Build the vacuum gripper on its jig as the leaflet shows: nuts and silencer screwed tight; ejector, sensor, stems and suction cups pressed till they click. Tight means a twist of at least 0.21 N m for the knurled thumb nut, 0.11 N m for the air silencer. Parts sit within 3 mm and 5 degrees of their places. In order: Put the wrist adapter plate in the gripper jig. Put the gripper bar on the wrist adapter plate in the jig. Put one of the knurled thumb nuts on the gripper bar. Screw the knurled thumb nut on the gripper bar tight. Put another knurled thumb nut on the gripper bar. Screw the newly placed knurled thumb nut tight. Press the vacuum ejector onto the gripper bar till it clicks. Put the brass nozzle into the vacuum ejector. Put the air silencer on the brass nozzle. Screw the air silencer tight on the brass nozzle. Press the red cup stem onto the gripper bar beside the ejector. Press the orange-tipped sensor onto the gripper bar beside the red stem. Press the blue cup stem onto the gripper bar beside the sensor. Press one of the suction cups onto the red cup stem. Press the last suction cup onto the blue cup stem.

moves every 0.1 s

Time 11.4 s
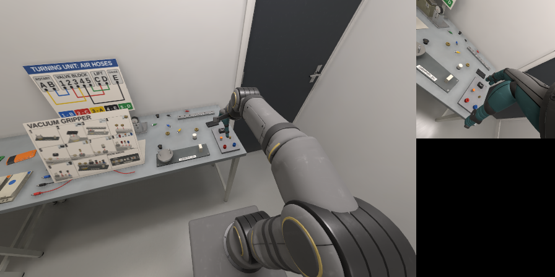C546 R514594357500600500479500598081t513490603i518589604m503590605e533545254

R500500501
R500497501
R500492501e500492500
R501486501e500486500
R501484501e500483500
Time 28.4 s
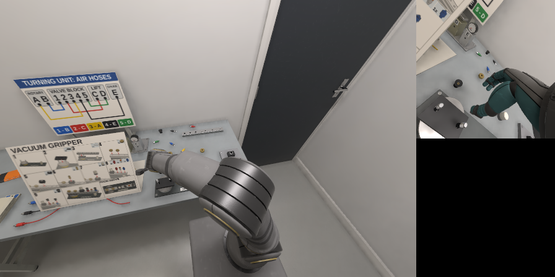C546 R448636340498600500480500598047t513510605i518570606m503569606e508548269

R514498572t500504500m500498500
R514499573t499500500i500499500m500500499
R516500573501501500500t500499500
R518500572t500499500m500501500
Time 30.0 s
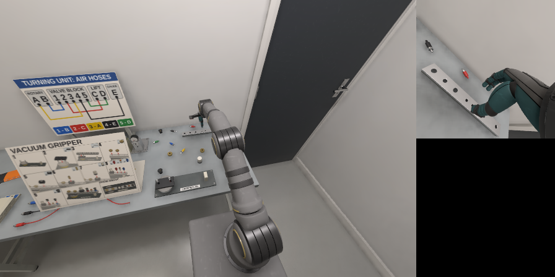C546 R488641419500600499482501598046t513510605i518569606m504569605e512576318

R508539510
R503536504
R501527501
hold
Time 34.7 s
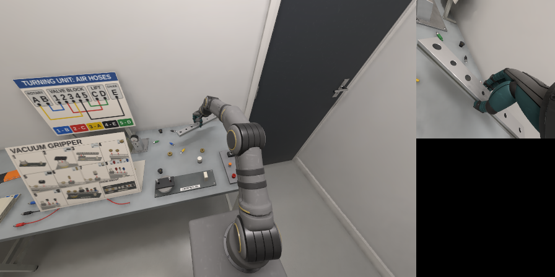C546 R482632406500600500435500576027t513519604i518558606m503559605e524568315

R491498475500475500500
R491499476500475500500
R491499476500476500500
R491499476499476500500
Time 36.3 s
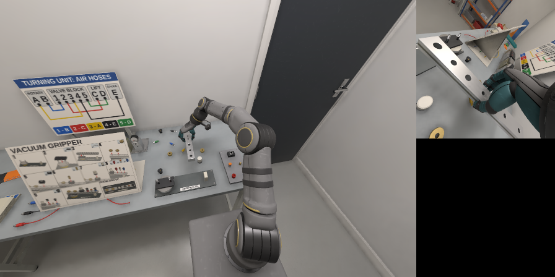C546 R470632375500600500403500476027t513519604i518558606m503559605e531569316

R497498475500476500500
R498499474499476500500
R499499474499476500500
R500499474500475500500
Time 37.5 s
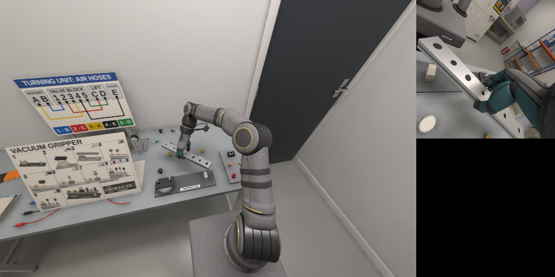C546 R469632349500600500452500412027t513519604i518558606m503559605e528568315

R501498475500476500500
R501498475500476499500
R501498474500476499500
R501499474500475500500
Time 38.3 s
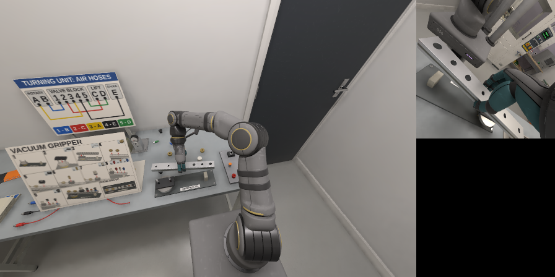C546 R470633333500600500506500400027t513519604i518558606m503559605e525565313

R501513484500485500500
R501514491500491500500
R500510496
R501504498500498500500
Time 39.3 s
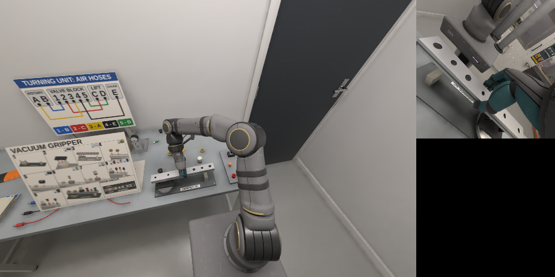C546 R470637328500600500520500402027t513519604i518558606m503559605e523565313

R500504501499500504500
R500505501499500504500
R500504500
R500502500
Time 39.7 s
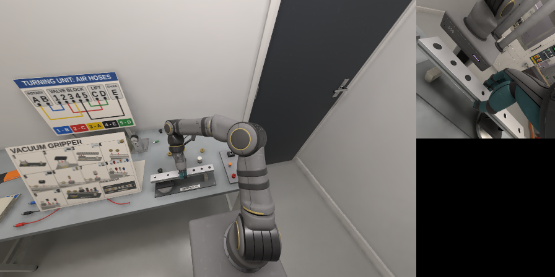C546 R469639329496600499520500402027t513519604i518558606m503559605e524566314

R501501500
R501501500
R501502500
R501502500
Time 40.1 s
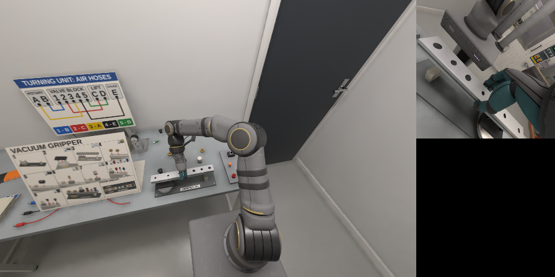C546 R469640329496600499520500402027t513519604i518558606m503559605e524566314

R501503500
R501504500
R501504500
hold
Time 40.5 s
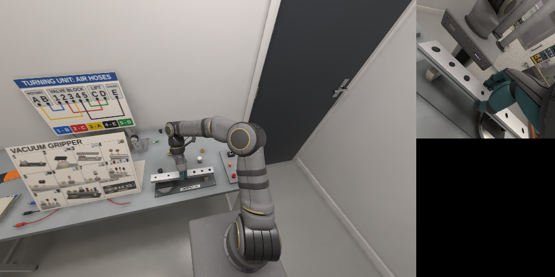C546 R470642329496600499520500402027t513519604i518558606m503559605e524567314

hold
hold
hold
R500496500
R500492500
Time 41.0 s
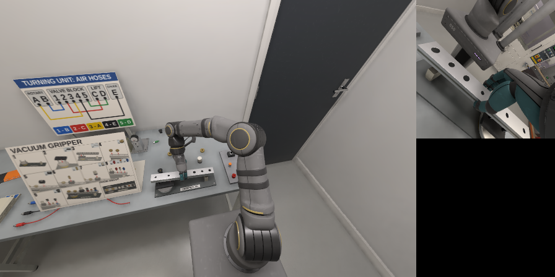C546 R470642329496600499520500402027t513519604i518558606m503559605e524567314

R500489500
R501489500
R501491500
hold
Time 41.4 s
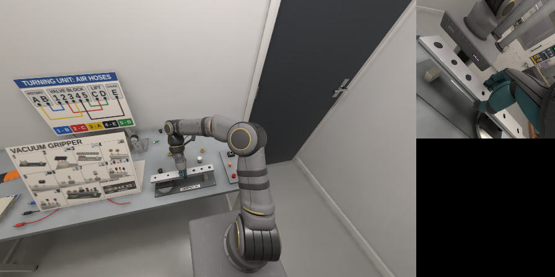C546 R469639328496600499520500402027t513519604i518558606m503559605e524566313

hold
hold
hold
hold
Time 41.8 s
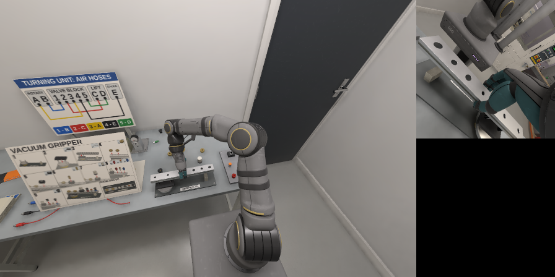C546 R469638328496600499520500402027t513519604i518558606m503559605e524566313

hold
R501500501
R501501501
R501502501
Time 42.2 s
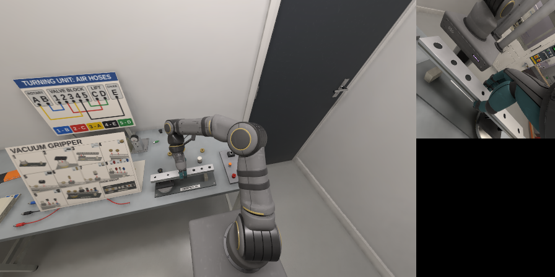C546 R469639329496600499520500402027t513519604i518558606m503559605e524566313

hold
R501501500
R501501500
R501502500
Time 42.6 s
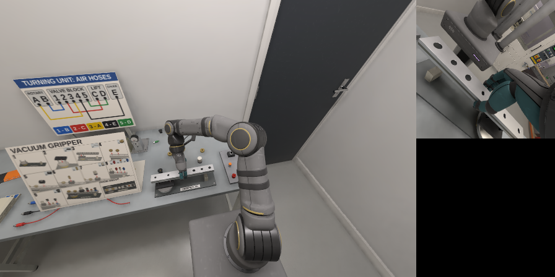C546 R470640329496600499520500402027t513519604i518558606m503559605e524566314

R501502500
R501502500
R501503500
R501503500
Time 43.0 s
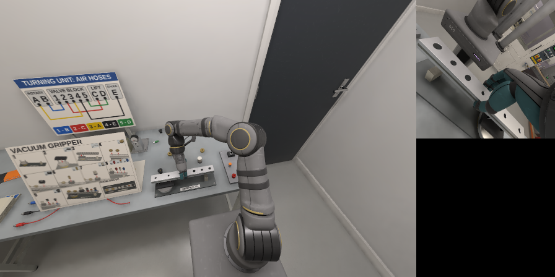C546 R470641329496600499520500402027t513519604i518558606m503559605e524566314

R500504500
hold
hold
hold
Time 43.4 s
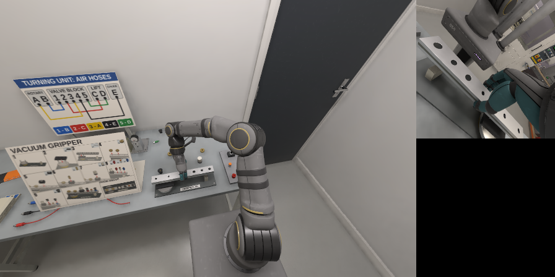C546 R469642329496600499520500402027t513519604i518558606m503559605e524567315

R501499500
hold
hold
R501498500500500499500
R501497500500500498500
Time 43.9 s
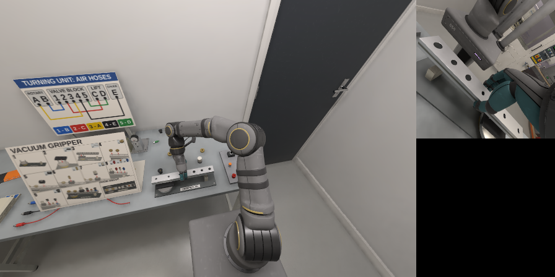C546 R470642329497600499520500402027t513519604i518558606m503559605e524567314

R500496500501500497500
R500496500501500496500
hold
R501500500
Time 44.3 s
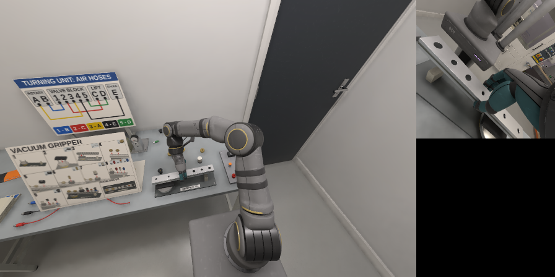C546 R470641329501600500520500402027t513519604i518558606m503559605e523567314

R501503500i499487496m501495499
R501506500
R501507500
R501508500
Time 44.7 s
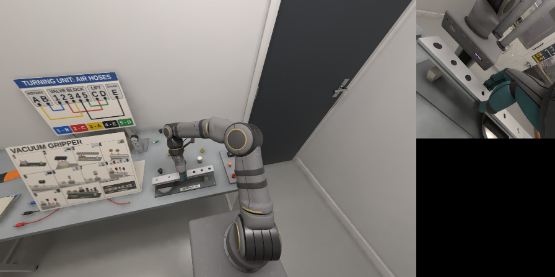C546 R470644329501600500520500402027t513519604i518558605m504559605e522568315

R501508500
R501508500
R500508500
R500508500
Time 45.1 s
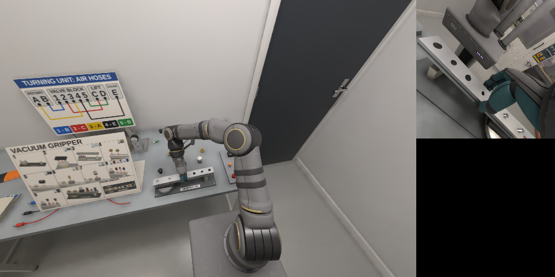C546 R470647329501600500520500402027t513519604i518558605m504559605e522569316

R501507500500500501500
R501505500500500503500
R501503500
hold
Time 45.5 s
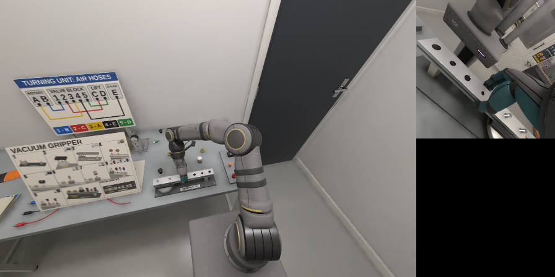C546 R469649328498600500520500402027t513519604i518558605m504559605e522570316

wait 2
R501500500t501509498i500494498m500498499
Rt499500500i500499500m500499500
Rt500499500i500501500m500501500
R501499501t500499500i500502500m500502500
Rt500499500i500502500m500503500
Rt500498500i500503500m500503500
Rt500493500i500507500m500507500
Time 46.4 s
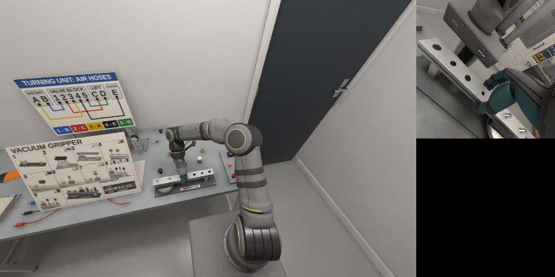C546 R470649329498600500520500402034t513515605i518562605m504562605e523570316

Rt500495500
Rm499504500
Ri500502500
R501493500
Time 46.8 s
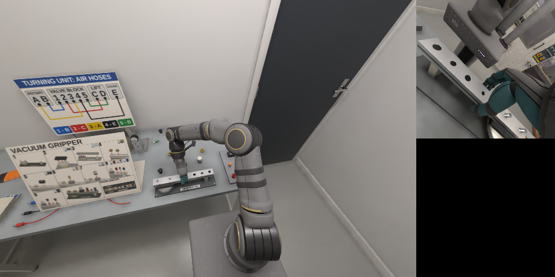C546 R470649329498600500520500402044t513511605i518567605m503567605e523570316

R501481500
R501469494500503500500t500503500i500498500m500499500
R500462484500507500500t501509499i500495499m500497499
R500466471499513500500t500503500i500498500m500499500
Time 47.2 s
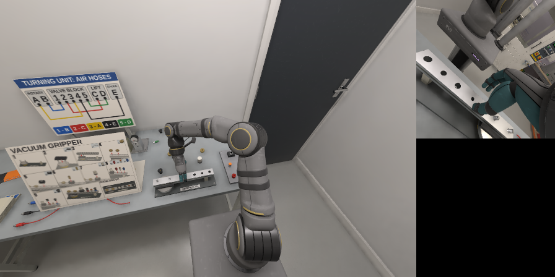C546 R470639326498600500516500401037t513516604i518564605m503566605e524565313

R500477459499518500500t500508499i500495500m500497500
R497489457499522500500t500497500i500501500m500499500
R491497463499524499500t500497500
R483500482499525499500m500501500
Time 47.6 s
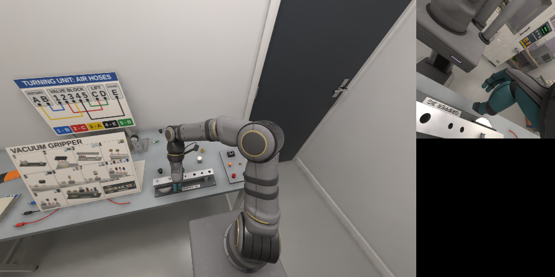C546 R468635313499600500492500400037t513515604i518564605m503565605e528556303

R477500508499525500500
R474500529500525500500
R472500541500524500500
R473500545500524500500
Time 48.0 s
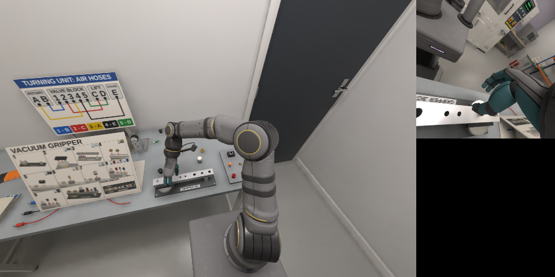C546 R459635321500600500465500406038t513514604i518565605m503565605e526558306

R475500547500524501500
R478500549500525501500
R481500551500525500500
R483500552500525500500
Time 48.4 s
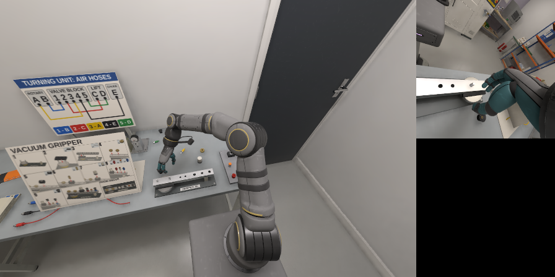C546 R452635337500600499441499419038t513514604i518565605m503565605e523564312

R484500552501525500500
R484500552501525500500
R484500552501525500500
R484500552500525500500
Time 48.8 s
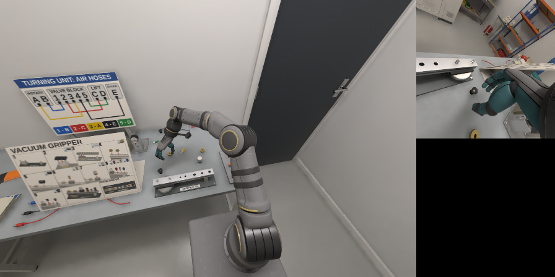C546 R446635353500600500421500439038t513514604i518565605m503565605e519571317

R484500552500524500500
R485505550500524500500
R486514547501522500500
R489525537501518501500
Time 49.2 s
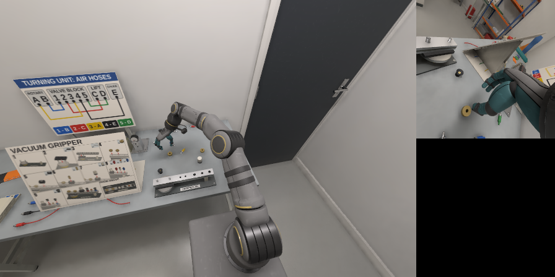C546 R441638369501600499408500461038t513514604i518565605m503565605e513580321

R493535524501512501500
R497538512
R500535504501502500500
R501526501
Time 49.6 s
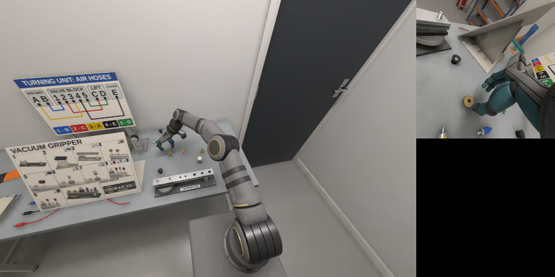C546 R440649374500600499405500468038t513514604i518565605m503565605e511588324

R501515500
hold
hold
hold
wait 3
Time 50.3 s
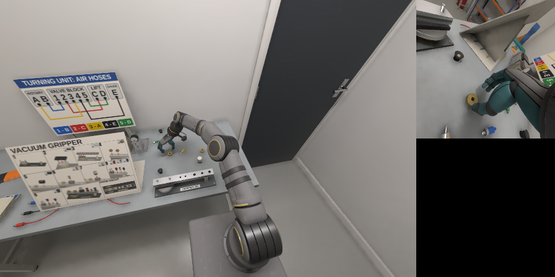C546 R440652374500600500405500468038t513514604i518565605m503565605e511589324

R501508499
R502516498
R502521498
R502520499t500503500i500498500m500498500
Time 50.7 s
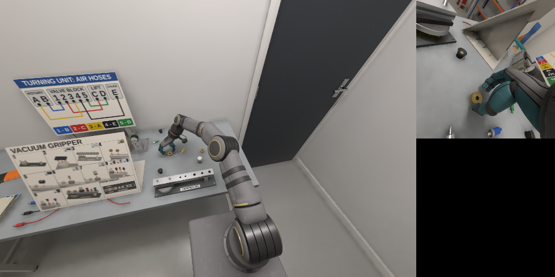C546 R440657373500600500405500468038t513514604i518565605m503565605e511590325

R502515499t500505500i500496500m500495500
R501509500t500505500
Rt500504500i500496500m500495500
Rt500504500i500496500m500495500
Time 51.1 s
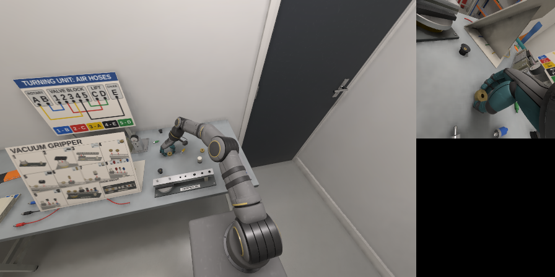C546 R440660373500600500405500468028t513519604i518560605m503559605e511592325

Ri500496500m500495500
R501499500t500504500i500496500m500495500
Rt500499500i500496500m501500500
Rt499500500i500501500m500499500
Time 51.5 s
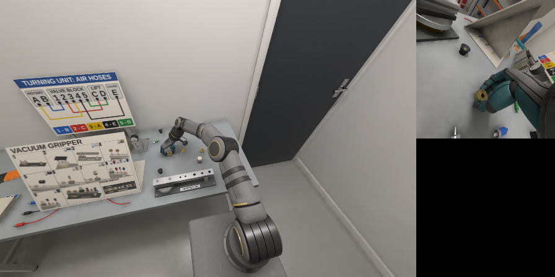C546 R440660373500600500405500468024t513520605i518557605m504557605e511592325

Rt500506499i500498500m500498499
Rt501512498i500495499m500496499
Rt501514496i499492498m500495498
hold
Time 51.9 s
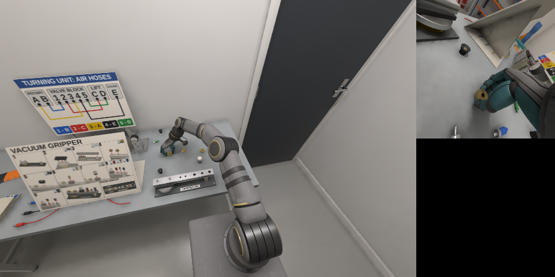C546 R441660373500600500405500468021t513523604i518556605m503556605e511592325

R500492500t501513496i499491497m500493498
R501480500t501513497
R501463500
R501450500i500492498
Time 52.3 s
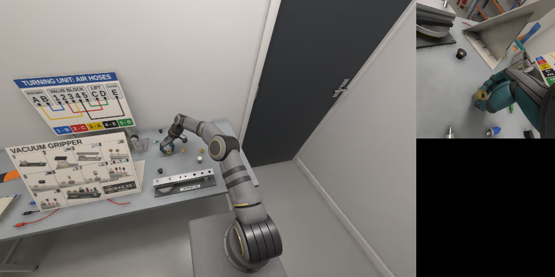C546 R441653373500600500405500468021t513522604i517555605m503555605e511589325

R500442497500497500500
R499440491500493500500
R498450482500487500500
R497466474500481500500
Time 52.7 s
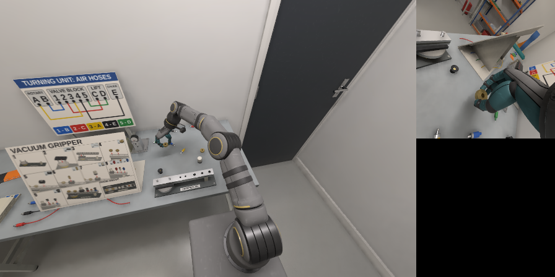C546 R440636370500600500408500460021t513522604i518556605m503555605e511583322

R497483468500477500500
R496493466500476500500
R496497466500475500500
R496498465499475500500
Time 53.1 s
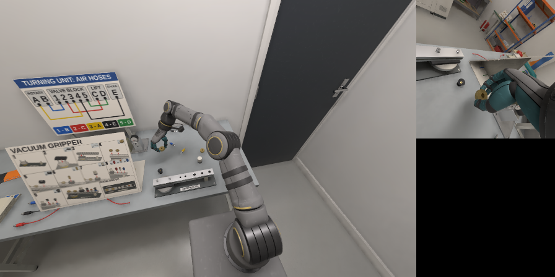C546 R438633359500600501422500437021t513522604i518556605m503555605e510580320

R497499465499475500500
R497500465499475500500
R498499465500475500500
R500499465500475500500
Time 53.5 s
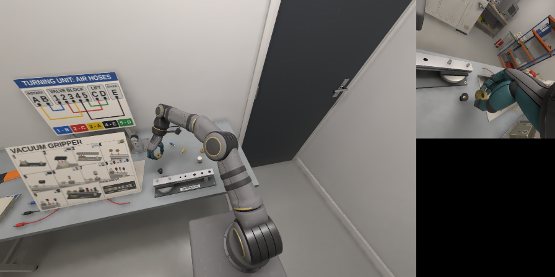C546 R437633348500600500443500418021t513522604i518556605m503555605e508579319

R501499465500475500500
R502499465500475500500
R503499465499476499500
R504499465499476499500
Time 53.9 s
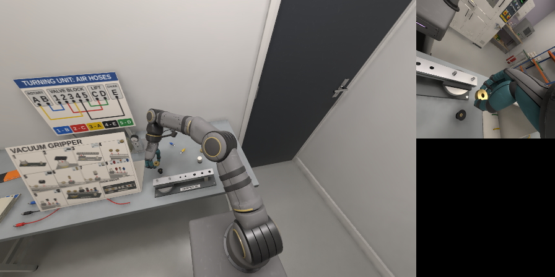C546 R438633336500600500468500405021t513522604i518556605m503555605e506577317

R504500465500475499500
R503502465500475500500
R503507469500478500500
R503514478499485500500
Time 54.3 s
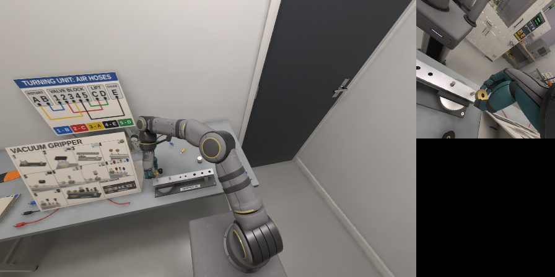C546 R439634325500600500494500400021t513522604i518556605m503555605e505575315

R502515488500491500500
R501511495
hold
hold
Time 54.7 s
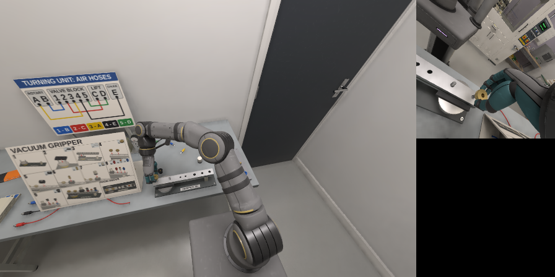C546 R439638323500600500499500400021t513522604i518556605m503555605e504575314

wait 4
R503501498500500501500
R505504497
R505504497
R503504498500500501500
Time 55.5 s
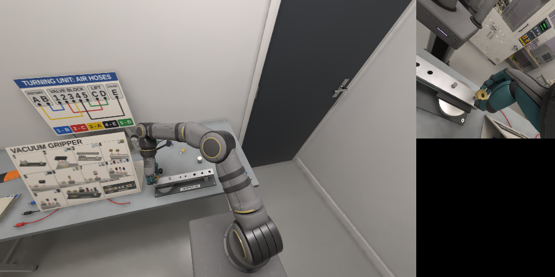C546 R439639323499600500499500400021t513522604i518556605m503555605e505574315

hold
R501502500
R501502500
R501502500
